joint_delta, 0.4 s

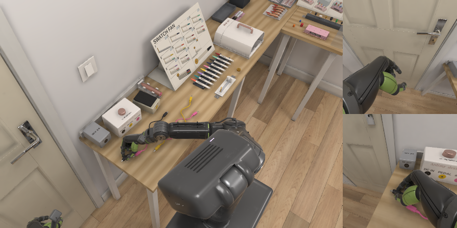R joints 21 44 -40 100 49 -38 49, 496 -153 13, 2 60 -80, 100 -4 0, 0, tips 17 35 124, 17 56 125, 6 43 72, -10 40 63, -21 39 57. L joints 19 59 -22 133 36 -70 92, 457 220 188, 28 -53 -80, -88 -47 0, 17, tips 15 -24 124, 15 -69 125, 6 -44 74, -10 -40 66, -21 -39 59. Torso joints 421. Base. Camera -6 221 1119, 34 -49 -80, -82 -58 1

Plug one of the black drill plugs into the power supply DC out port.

R500499500499499501499501t500518494i502485493m500500495r500500495l500501496 L500500500500500500500499t500500500i499500500m500500499r500500499l500500500 B500500500
